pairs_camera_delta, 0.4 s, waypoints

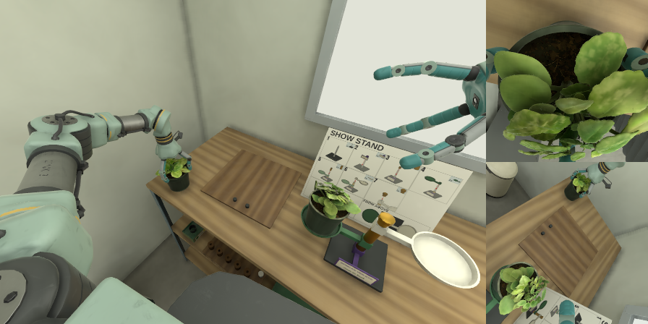R 253 -66 320, -80 22 56, 19 -79 58, 142, tips 0 -82 147, 71 41 147, -71 41 147. L -286 31 814, 0 74 67, 98 -14 15, 102, tips 0 59 147, 51 -29 147, -52 -30 147. Base. Head 25 42. Camera 1519, 0 -74 -67

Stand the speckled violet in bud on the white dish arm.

R: position x=+0 y=+0 z=-1 rotation rx=+0.1 ry=+0.0 rz=+0.0 | L: position x=+0 y=-74 z=-67 grip=-15 thumb thumb_x=+0 thumb_y=-20 thumb_z=-1 index index_x=-28 index_y=+16 index_z=-3 middle middle_x=+27 middle_y=+15 middle_z=-3 | base forward=+0 left=+0 turn_left=+0.0 | head pan=+0.2 tilt=-0.1
